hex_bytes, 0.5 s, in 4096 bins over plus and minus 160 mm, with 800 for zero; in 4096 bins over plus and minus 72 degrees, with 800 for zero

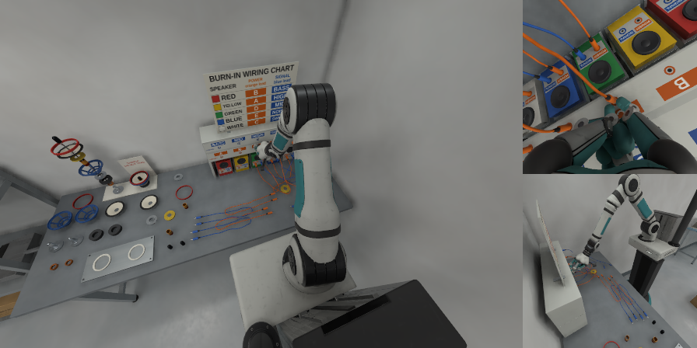R -7 739 725, -34 71 62, -30 -70 64, 34, tips 0 38 64, -16 13 80, 11 15 146, -12 15 146, 13 2 77. Base. Camera 918, 0 80 61, 100 0 0

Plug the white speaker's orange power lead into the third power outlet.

8357B27BB7F97D1917CDD800800800800800800800800800800800800800800800800800800
